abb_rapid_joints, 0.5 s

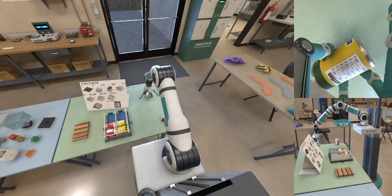R joints 3 57 77 0 46 0, 700 -33 62, 1 0 -100, 100 -5 1, 55, tips 0 -36 147, 100 -32 140, 20 29 146, -20 29 146, -100 -33 140. Torso joints 718. Base. Camera 18 166 879, 61 -16 -77, -26 -97 0
MoveAbsJ [2.9,56.8,76.8,-0.2,45.9,0.2], vmax, fine, tool0;
g_MoveTo 55.2;
Set_thumb [0.0,-36.0,146.6];
Set_index [99.9,-32.3,139.8];
Set_middle [20.4,29.4,146.1];
Set_ring [-19.7,29.0,146.4];
Set_little [-99.7,-32.5,139.7];
Set_torso [718.2];
Set_base [0.0,0.0,0.0];

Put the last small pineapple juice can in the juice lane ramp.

MoveAbsJ [-7.7,43.1,93.2,-0.3,43.5,10.0], vmax, fine, tool0;
g_MoveTo 40.4;
Set_thumb [0.0,-25.8,142.8];
Set_index [100.0,-31.9,139.7];
Set_middle [17.4,21.6,143.3];
Set_ring [-16.7,18.9,143.4];
Set_little [-93.7,-30.3,143.5];
